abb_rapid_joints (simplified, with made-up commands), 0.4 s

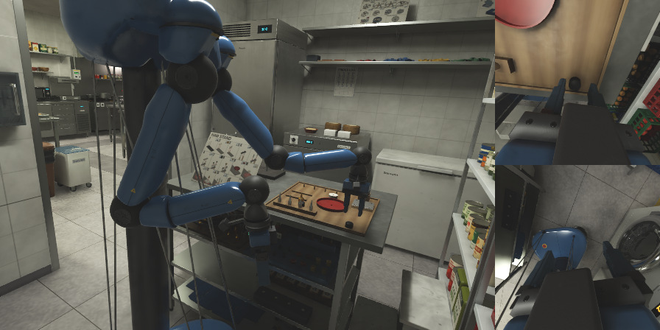R joints 0 -31 140 0 -100 -4, 269 -216 918, 15 0 -99, 8 -100 1, 94. L joints -4 36 66 0 -101 62, 643 173 932, 1 0 -100, 84 -54 1, 44. Torso joints 735. Base. Camera 220 -879 1383, -1 96 -26, 100 2 5
T_ROB_R: MoveAbsJ [0.0,-31.4,140.5,0.0,-100.4,-4.3], v10, fine, tool0;
T_ROB_R: g_MoveTo 94.0;
T_ROB_L: MoveAbsJ [-4.3,36.0,65.7,0.2,-100.9,61.8], v10, fine, tool0;
T_ROB_L: g_MoveTo 44.5;
Set_torso [735.3];
Set_base [0.0,0.0,0.0];

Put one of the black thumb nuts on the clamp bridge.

T_ROB_R: MoveAbsJ [0.1,-31.4,140.5,0.1,-100.4,-4.4], v10, fine, tool0;
T_ROB_L: MoveAbsJ [-5.5,35.3,63.6,0.0,-98.7,63.0], v60, fine, tool0;
Set_base [-0.1,0.0,0.0];
